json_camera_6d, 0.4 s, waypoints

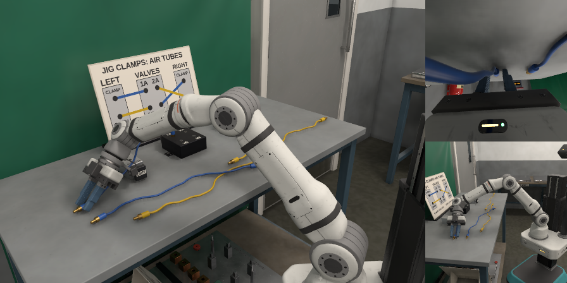R -354 173 1018, -48 86 -20, 74 27 -61, 28. Base. Camera 598, -3 -90 -43
{"arm": {"position": [-0.354, 0.173, 1.018], "rotation": [0.472, 0.443, 0.762, 0.742, 0.267, -0.615], "gripper": 0.028}, "base": [0.000, 0.000, 0.000]}

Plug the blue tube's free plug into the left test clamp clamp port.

{"arm": {"position": [-0.354, 0.174, 1.019], "rotation": [0.475, 0.448, 0.758, 0.742, 0.260, -0.618], "gripper": 0.000}, "base": [0.000, 0.000, 0.000]}
